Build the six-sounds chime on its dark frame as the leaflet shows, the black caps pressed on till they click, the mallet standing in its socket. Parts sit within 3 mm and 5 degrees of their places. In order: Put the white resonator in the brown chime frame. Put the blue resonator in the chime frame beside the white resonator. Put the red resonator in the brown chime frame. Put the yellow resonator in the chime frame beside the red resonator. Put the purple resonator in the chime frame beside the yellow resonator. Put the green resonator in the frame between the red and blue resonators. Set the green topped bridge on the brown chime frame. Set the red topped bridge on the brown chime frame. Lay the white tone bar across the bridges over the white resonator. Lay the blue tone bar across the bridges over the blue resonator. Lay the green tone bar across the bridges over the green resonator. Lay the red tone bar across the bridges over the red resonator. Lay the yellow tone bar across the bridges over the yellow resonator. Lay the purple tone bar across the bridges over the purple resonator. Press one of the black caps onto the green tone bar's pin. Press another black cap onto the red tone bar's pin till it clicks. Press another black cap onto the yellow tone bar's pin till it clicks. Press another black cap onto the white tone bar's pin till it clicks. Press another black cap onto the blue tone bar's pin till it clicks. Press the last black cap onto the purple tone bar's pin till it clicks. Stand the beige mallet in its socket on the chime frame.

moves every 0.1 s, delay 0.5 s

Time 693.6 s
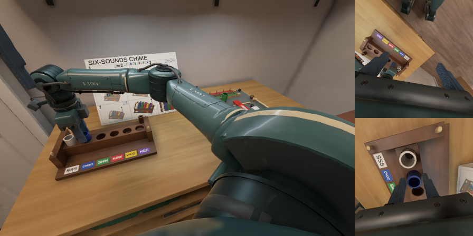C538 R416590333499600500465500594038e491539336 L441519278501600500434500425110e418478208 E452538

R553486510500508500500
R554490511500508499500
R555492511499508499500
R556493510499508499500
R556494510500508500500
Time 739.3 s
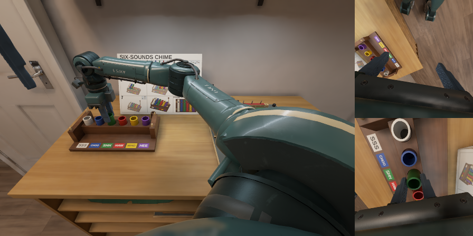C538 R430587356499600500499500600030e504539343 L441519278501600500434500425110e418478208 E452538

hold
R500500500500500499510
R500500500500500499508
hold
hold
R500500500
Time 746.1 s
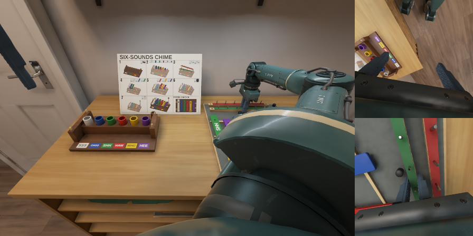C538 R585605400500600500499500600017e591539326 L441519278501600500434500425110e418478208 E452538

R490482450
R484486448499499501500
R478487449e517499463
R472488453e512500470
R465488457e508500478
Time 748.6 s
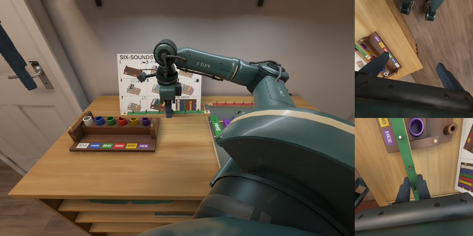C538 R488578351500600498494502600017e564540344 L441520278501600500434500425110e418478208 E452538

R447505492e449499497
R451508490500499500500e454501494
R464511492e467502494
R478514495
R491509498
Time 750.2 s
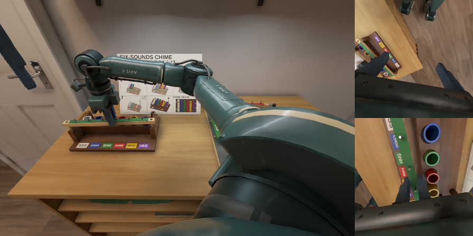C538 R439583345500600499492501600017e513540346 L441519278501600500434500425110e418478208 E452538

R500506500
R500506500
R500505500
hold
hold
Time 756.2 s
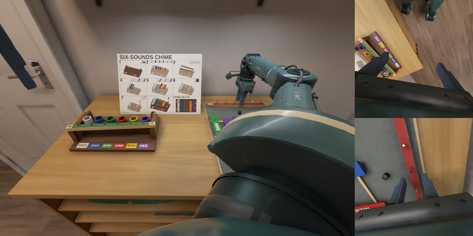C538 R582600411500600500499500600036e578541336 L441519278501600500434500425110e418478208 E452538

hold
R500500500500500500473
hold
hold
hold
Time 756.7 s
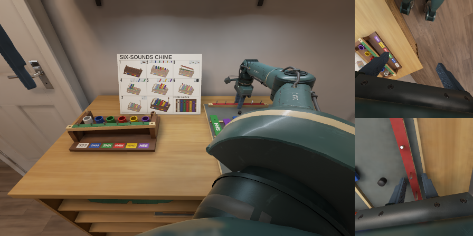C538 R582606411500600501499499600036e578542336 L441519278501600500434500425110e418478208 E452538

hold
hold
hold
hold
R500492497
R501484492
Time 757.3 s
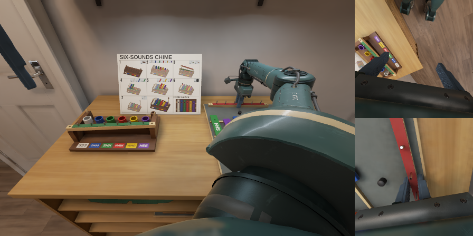C538 R582606411500600501499499600018e578542336 L441519278501600500434500425110e418478208 E452538

R503482478
R502484463
R499486452
R494487447
R486487449e527484460
R476485454
R463485468499501501500
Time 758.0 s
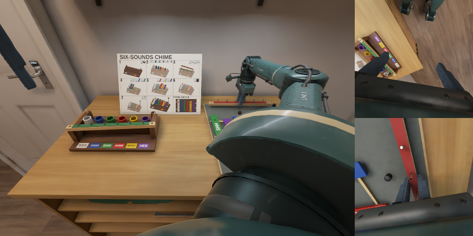C538 R582601407500600501499499600017e584539331 L441519278501600500434500425110e418478208 E452538

R454485481
R447487495
R446489503
R446490508499501500500
R446491510
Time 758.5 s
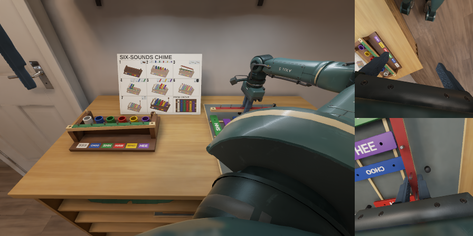C538 R577593382500600501499499600017e601528311 L441519278501600500434500425110e418478208 E452538

R446492511
R446492511501501501500
R445492510
R445493507
R445494505500500500500
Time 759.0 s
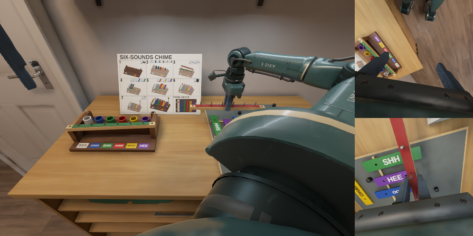C538 R551587378500600500500500600017e596530318 L441519278501600500434500425110e418478208 E452538

R445494503500501500500e458512526
R445494501
R445494499
R445495496
R445496494500501500500
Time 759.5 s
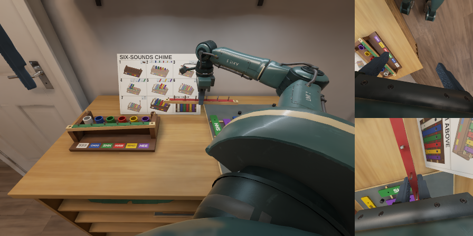C538 R525583382500600500502500600017e579540335 L441519278501600500434500425110e418478208 E452538

R446497491
R446497490
R446497489e456492504
R446498488501501501500
R447499487
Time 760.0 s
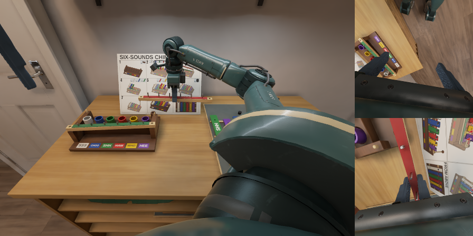C538 R496580382500600500503500600017e555545346 L441519278501600500434500425110e418478208 E452538

R447502486
R448503487500501500500
R452506487
R464510490
R478513494
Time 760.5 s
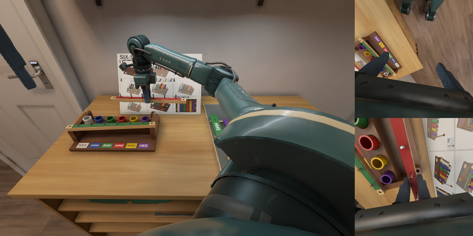C538 R464578376500600499504500600017e531543349 L441519278501600500434500425110e418478208 E452538

R490510498
hold
hold
hold
R500501500
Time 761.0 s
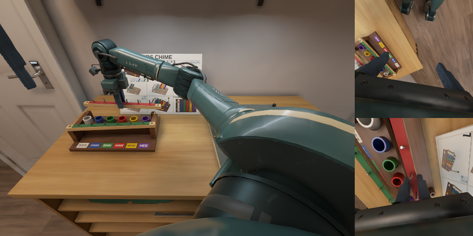C538 R439581369500600499506501600017e507543344 L441519278501600500434500425110e418478208 E452538

R500503499
R500505499
R500505499
R499505500
R499506500
R500506500
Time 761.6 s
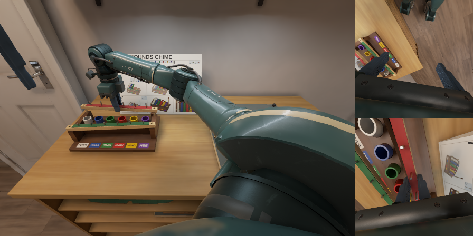C538 R436584368500600499506501600017e505544343 L441519278501600500434500425110e418478208 E452538

R501506500
R500505500
R500506499500500500500
R500505499
hold
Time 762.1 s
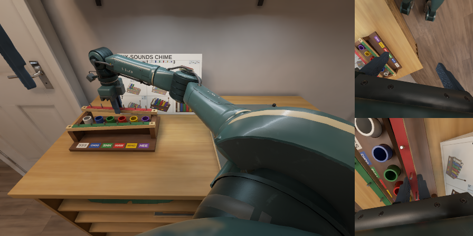C538 R436587368500600499506501600017e505545343 L441519278501600500434500425110e418478208 E452538

hold
R500500500
hold
hold
hold
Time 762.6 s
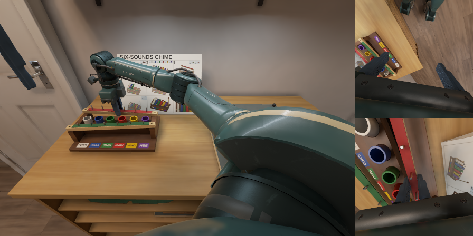C538 R436589368500600500506500600017e506546344 L441519278501600500434500425110e418478208 E452538

R500500500500500500510
R500500500500500500508
hold
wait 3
R500492500
R500483499
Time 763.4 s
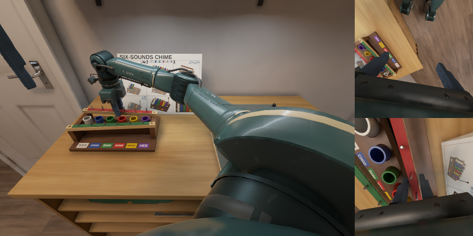C538 R436589368500600499506501600025e506546343 L441519278501600500434500425110e418478208 E452538

R500473499
R500467500
R500469500
R500476500
R500486500
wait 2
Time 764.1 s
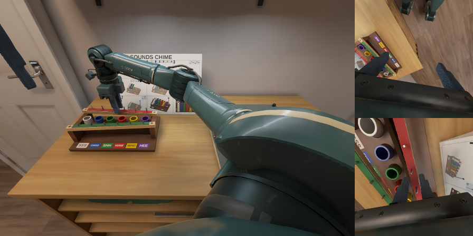C538 R436584368500600499506501600025e505543343 L441519278501600500434500425110e418478208 E452538

hold
B501502497
B505506490
B510512479
B515519468
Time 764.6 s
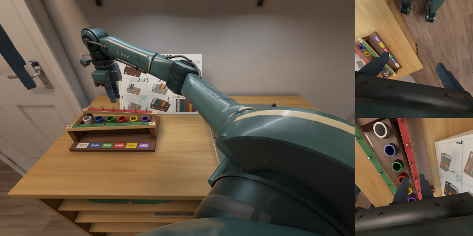C538 R436572368500600499506501600025e504538343 L441519278501600500434500425110e418478208 E452538

B520525458
B524529450
B527531445
B528533442
B528533442
B528532443
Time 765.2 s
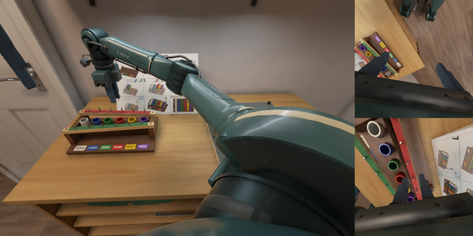C538 R436572368500600499506501600025e503538343 L441519278501600500434500425110e418478208 E452538

B526530447
B522527453
B518522461
B513516471
B508510482
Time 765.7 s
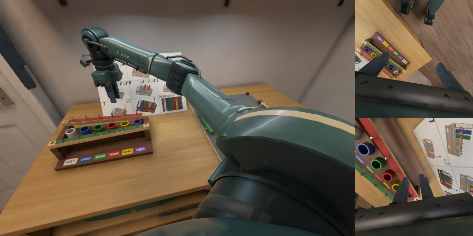C538 R436572368500600499506501600025e504538343 L441519278501600500434500425110e418478208 E452538

hold
hold
hold
hold
hold
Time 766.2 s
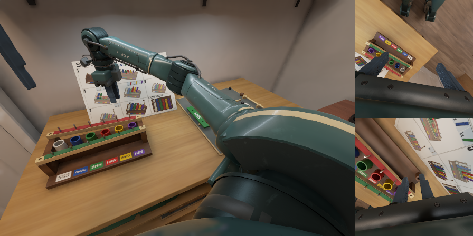C538 R436572368500600499506501600025e504538343 L441519278501600500434500425110e417478209 E452538

R512501501500502500523
R525502503500505500500e529499510
R539504506500508501500
R548504507500509501500
R554506507500510500500
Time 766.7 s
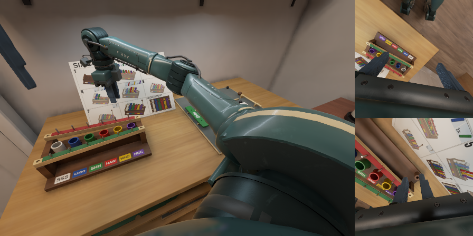C538 R436572368500600499506501600025e503538343 L441519278501600500434500425110e418478208 E452538

R556505507500511500500
R556505507499512500500
R556505507499511500500
R557506508500511500500
R557505508500511501500
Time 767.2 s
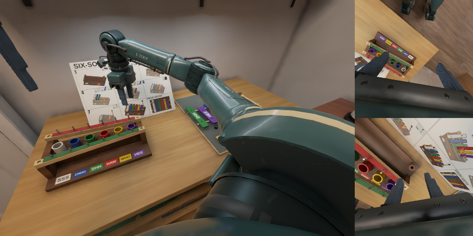C538 R451574370499600500516500599048e520540348 L441520278501600500434500425110e418478208 E452538

R557506507500511500500
R556506507500511500500
R556506507500511500500
R556506508500511500500
R556506508500511500500
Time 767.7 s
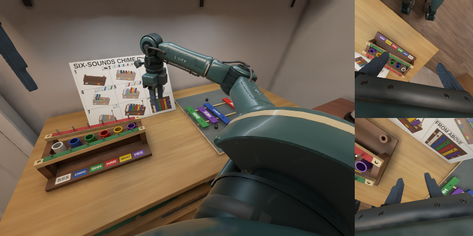C538 R480577375498600501536500593048e549542348 L441520278501600500434500425110e418478208 E452538

R556506507500511500500
R556506507500511501500
R556507507500511501500e530494474
R557508507500511500500
R556508507500511500500
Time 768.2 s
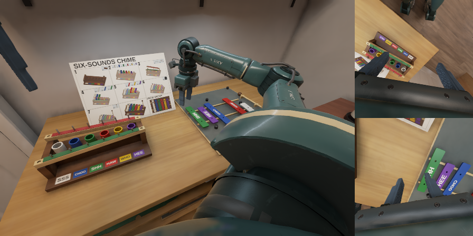C538 R510580379498600502554500584048e574541339 L441520278501600500434500425110e418478208 E452538

R556508508501511500500
R556509507501511500500
R556509507500511500500
R556510507500511500500
R555511507501511499500e507499490
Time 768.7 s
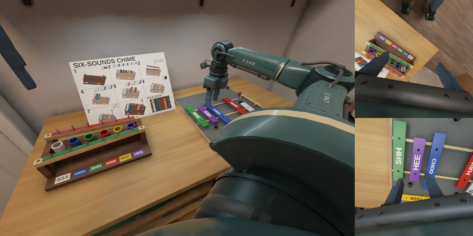C538 R537583383497600502568501573048e591536326 L441519278501600500434500425110e418478208 E452538

R555513507501511499500e505502493
R552516507501510500500
R548518506500509500500
R535519504500507500500
R520519502501504499500
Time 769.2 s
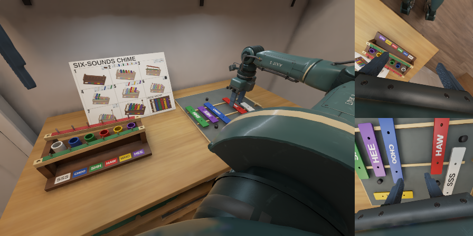C538 R567587387497600503582501557048e598532316 L441519278501600500434500425110e418478208 E452538

R508512501
hold
R499500500500500500500
hold
R500501501
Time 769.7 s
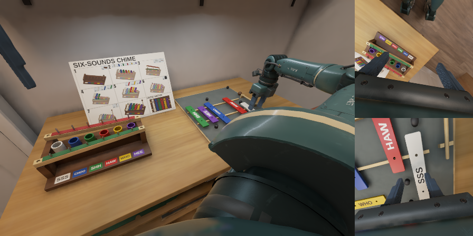C538 R594595391497600504591501541048e599533315 L441519278501600500434500425110e418478208 E452538

R500506502
R501512502
R501514502
R501512501
R500508500
hold
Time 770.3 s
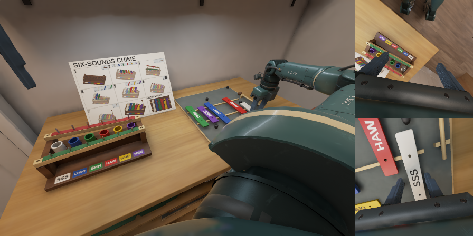C538 R597600392498600505592500539048e599533315 L441519278501600500434500425110e418478208 E452538

hold
R500500500500500500477
hold
hold
hold
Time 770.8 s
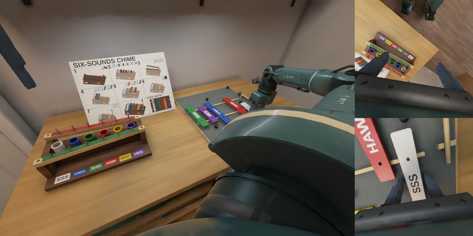C538 R597605393498600505592500539048e598534317 L441519278501600500434500425110e418478208 E452538

hold
hold
hold
hold
R499490500
R496480499
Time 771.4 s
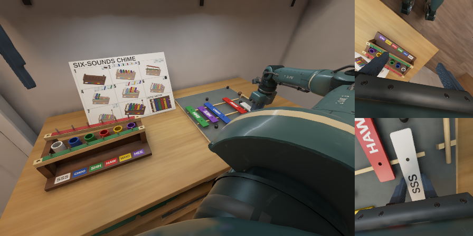C538 R597606393498600505592500539034e598534317 L441519278501600500434500425110e418478208 E452538

R484472495
R471469490499500500500e506496490
R460471486e506498490
R454476485
R450481484499499501500
R449483483
R448485483
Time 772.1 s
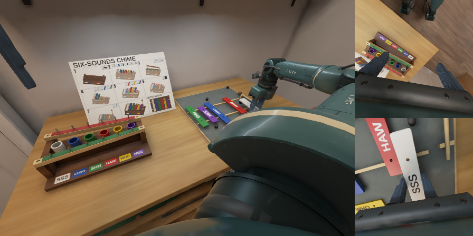C538 R593597391498600505592500539033e599532315 L441519278501600500434500425110e418478208 E452538

R448486483
R447488483499500500500e493505512
R447489482e491507515
R447489482e488508519
R447489482
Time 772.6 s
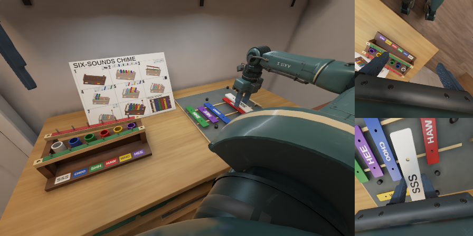C538 R568586382498600504592500540033e601531312 L441519278501600500434500425110e418478208 E452538

R447491483499499500500
R447492483
R447492483
R447492482
R448493482
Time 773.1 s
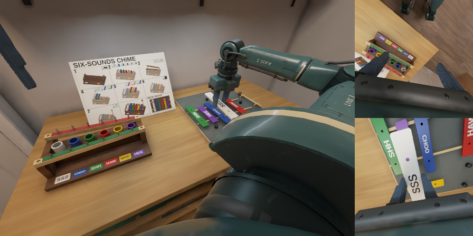C538 R540580372498600503592500540033e597533318 L441519278501600500434500425110e418478208 E452538

R447493482
R447494482499499500500
R447494482
R447494482
R447495482e448501517
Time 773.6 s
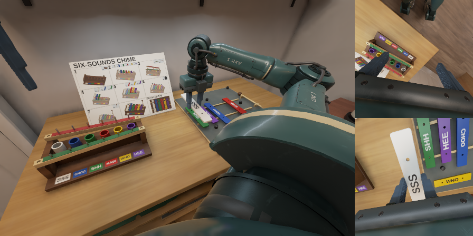C538 R513575362499600502591500541033e583538333 L441520278501600500434500425110e418478208 E452538

R447496482e451490513
R447495482e453482508 Le500500500
R447495482e452482505
R448497482499499500500e451483501 Le499499500
R447498482e450483497
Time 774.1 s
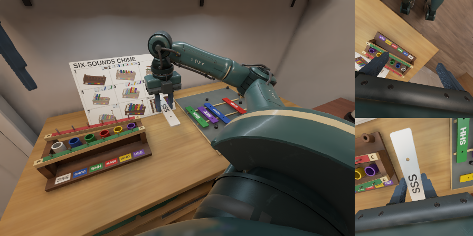C538 R485572352499600501591500541033e558543346 L441520278501600500434500425110e418478208 E452538

R447498483
R447497482
R447499482
R447500482
R447501482
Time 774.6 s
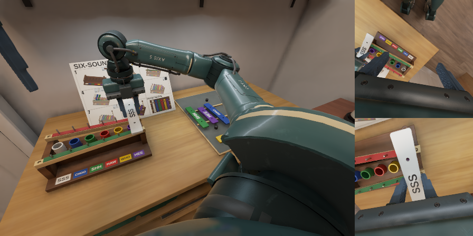C538 R457571342500600500591500542033e532536349 L441520278501600500434500425110e418477208 E452538

R448502482
R448503483500499500500
R449506484
R453509485
R466514489500500501500
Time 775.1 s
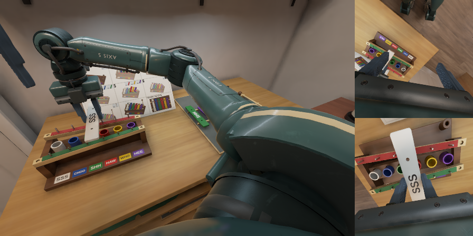C538 R429569332500600500591500542033e504531343 L441519278501600500434500425110e418478208 E452538

R481516494
R492511498
hold
hold
R500500501
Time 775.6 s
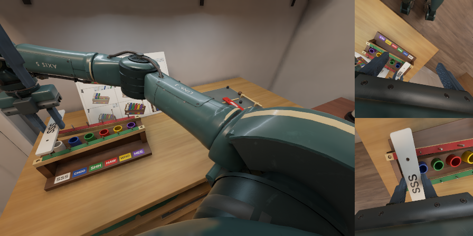C538 R405572323501600499590500543033e478530324 L441519278501600500434500425110e418478208 E452538

hold
hold
hold
R501502500
R501504500
R501505501
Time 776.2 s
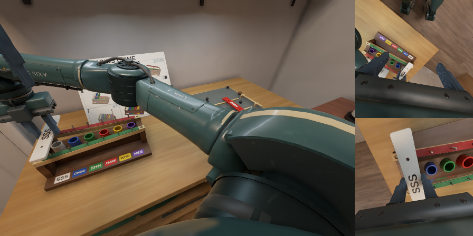C538 R399576322500600499590500543033e474532319 L441519278501600500434500425110e418478208 E452538

R500505500
R500506500500499500500
R500506500
R501505500
R501505500
R500505500
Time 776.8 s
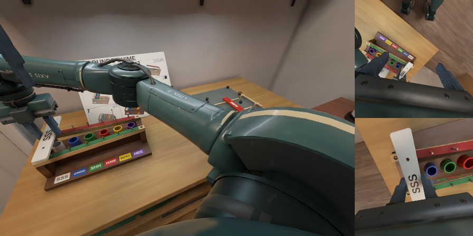C538 R400578322500600499590500543033e474532320 L441519278501600500434500425110e418478208 E452538

R500506500
R500505500
R500505500
R500505500
R500506500
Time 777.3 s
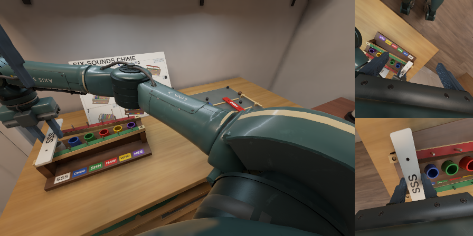C538 R400581322500600499590500543033e474534320 L441519278501600500434500425110e418478208 E452538

R500506500
R500504500
R500503500
hold
hold
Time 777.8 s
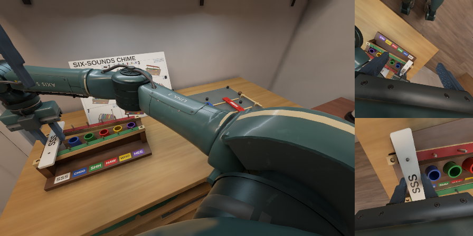C538 R400584322500600499590500543033e474536320 L441519278501600500434500425110e418478208 E452538

R500500500
hold
hold
hold
R500500500500500500510
R500500500500500500504
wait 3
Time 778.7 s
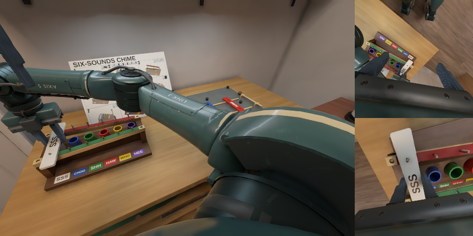C538 R400585322500600499590500543033e474536320 L441519278501600500434500425110e418478208 E452538

hold
R500492500
R503483501500500500504
R517479507
R533482515
R545488522
R550492523
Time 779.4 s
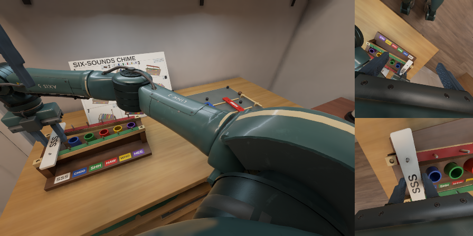C538 R400585322500600499590500543037e474536320 L441519278501600500434500425110e418478208 E452538

R552495523
R552498524
R552500524
R552501524
R552501524499499499500
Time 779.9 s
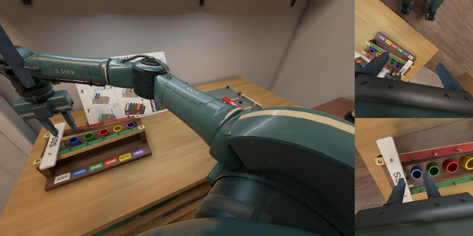C538 R411577328500600499590501544041e486533332 L441519278501600500434500425110e418478208 E452538

R552502524
R552502523
R551503523
R551503524
R551504524
